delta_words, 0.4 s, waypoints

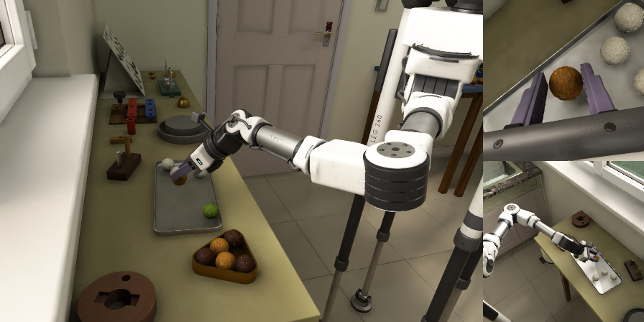R -130 472 798, -70 69 21, 30 1 95, 39. Camera 1352, 3 48 88, 100 -6 0

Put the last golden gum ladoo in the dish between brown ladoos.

R right 93 up 32 near 133 ccw 3 tipright 1 close 2
